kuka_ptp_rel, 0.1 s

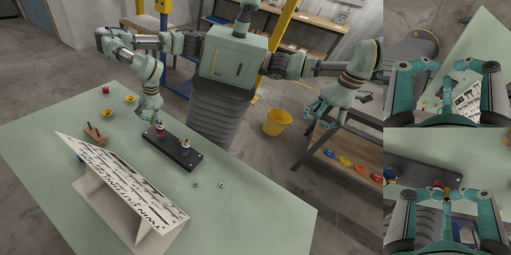R joints 95 53 -91 121 -122 111 -24, 418 -243 141, 0 0 -100, -56 -83 0, 11, tips 0 -14 132, 12 6 132, -11 6 132. L joints 141 67 -112 119 -107 130 45, 344 349 315, 0 -1 -100, 76 65 -1, 29, tips 0 22 133, 19 -11 132, -20 -11 132. Torso joints 346. Base. Camera 924 16 685, -70 -11 -71, -29 95 13

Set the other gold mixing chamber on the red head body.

R: PTP_REL {A1 -0.48, A2 -0.81, A3 0.43, A4 1.44, A5 -0.15, A6 0.02, A7 2.24}
R: GRIP(0.0)
L: GRIP(28.7)
